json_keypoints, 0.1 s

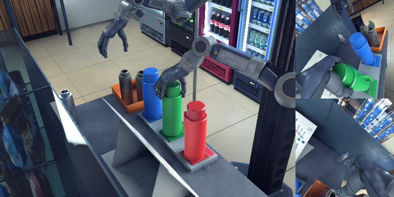R 567 -325 303, 0 0 -100, 100 2 0, 79, tips 15 0 124, 21 94 125, 4 93 125, -12 94 122, -28 94 107. L 463 -39 214, 0 0 -100, -79 61 0, 68, tips 14 -5 125, 22 -89 125, 3 -88 125, -13 -83 122, -27 -81 111. Base. Camera 955 801 844, -35 -75 -55, -89 45 -6
{"right": {"points": [566.4, -324.8, 422.9, 517.2, -325.9, 302.9, 615.8, -323.5, 303.0], "thumb": [14.6, -0.1, 124.2], "index": [21.5, 93.8, 125.4], "middle": [4.2, 93.2, 125.0], "ring": [-12.2, 93.9, 121.9], "little": [-27.8, 93.9, 107.5]}, "left": {"points": [463.2, -38.9, 334.1, 427.8, -12.2, 214.1, 497.7, -66.6, 214.1], "thumb": [14.4, -4.8, 124.6], "index": [22.0, -88.7, 125.2], "middle": [3.5, -88.0, 124.9], "ring": [-12.6, -82.7, 121.6], "little": [-26.7, -81.1, 111.2]}, "base": [0.0, 0.0, 0.000]}

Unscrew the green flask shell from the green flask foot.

{"right": {"points": [566.6, -325.0, 422.8, 517.3, -326.1, 302.8, 616.2, -323.7, 302.9], "thumb": [14.6, -0.4, 124.3], "index": [21.5, 93.7, 125.4], "middle": [4.2, 93.0, 124.9], "ring": [-12.2, 94.0, 121.8], "little": [-27.9, 94.6, 107.5]}, "left": {"points": [463.4, -39.7, 333.6, 426.9, -31.6, 213.8, 498.9, -46.7, 213.4], "thumb": [16.1, -28.3, 122.7], "index": [20.9, -73.9, 124.5], "middle": [4.1, -80.8, 124.3], "ring": [-12.6, -83.3, 121.6], "little": [-27.8, -84.9, 109.1]}, "base": [0.0, 0.1, 0.000]}
